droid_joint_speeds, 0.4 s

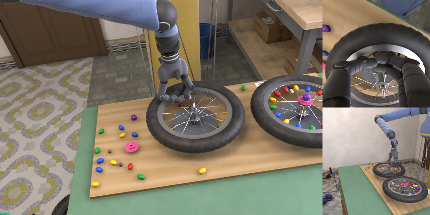R joints 75 39 -109 118 -67 -27 62, 561 -154 84, 5 3 -100, -22 98 2, 0, tips 0 -8 156, 15 6 158, -15 5 159. Torso joints 877. Camera 1359 -313 789, -74 9 -67, 22 97 -11

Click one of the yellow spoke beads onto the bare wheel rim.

[0.12, 0.22, 0.06, -0.09, -0.01, 0.23, -0.39, 0.86, 0.000, -0.036, 0.005, 0.000, 0.039, 0.004, 0.000, 0.039, 0.004, 0.003]
